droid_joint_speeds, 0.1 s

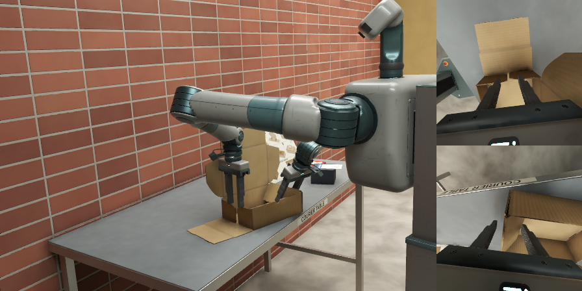R joints 79 33 -108 123 38 -81 103, 576 -129 47, 51 -2 -86, 5 100 0, 69. L joints 99 25 -120 99 94 -62 -21, 600 121 88, 1 -1 -100, 100 -3 1, 50. Torso joints 730. Base. Camera -583 1151 624, 76 -62 -20, -64 -77 -6

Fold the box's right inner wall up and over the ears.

[-0.04, 0.01, -0.11, 0.06, -0.28, -0.04, 0.10, 0.47, 0.00, 0.00, 0.00, 0.00, 0.00, 0.00, 0.00, 0.60, 0.001, 0.000, 0.000, 0.00]
